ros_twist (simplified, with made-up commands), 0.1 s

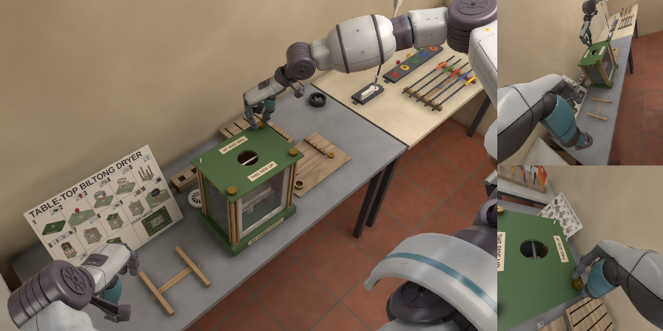R 756 -115 299, -1 -1 -100, 71 71 -1, 0, tips 6 44 153, 38 69 155, 9 56 87. L 457 520 439, 0 0 -100, -70 71 0, 77, tips 21 -9 154, 30 -106 155, 6 -107 154. Base. Camera 11 572 1241, 50 -43 -75, -65 -76 0

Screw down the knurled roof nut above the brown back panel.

right_twist: {linear: {x: 0.000, y: 0.000, z: 0.000}, angular: {x: 0.00, y: 0.00, z: 0.00}}
right_gripper: {position: 0.000}
right_thumb: {thumb_x: 0.023, thumb_y: -0.013, thumb_z: -0.005}
right_index: {index_x: -0.018, index_y: 0.012, index_z: -0.003}
right_middle: {middle_x: 0.000, middle_y: 0.000, middle_z: 0.000}
left_twist: {linear: {x: 0.000, y: 0.000, z: 0.000}, angular: {x: 0.00, y: 0.00, z: 0.00}}
left_gripper: {position: 0.077}
left_thumb: {thumb_x: 0.000, thumb_y: 0.000, thumb_z: 0.000}
left_index: {index_x: 0.000, index_y: 0.000, index_z: 0.000}
left_middle: {middle_x: 0.000, middle_y: 0.000, middle_z: 0.000}
cmd_vel: {linear: {x: 0.000, y: 0.000}, angular: {z: 0.00}}
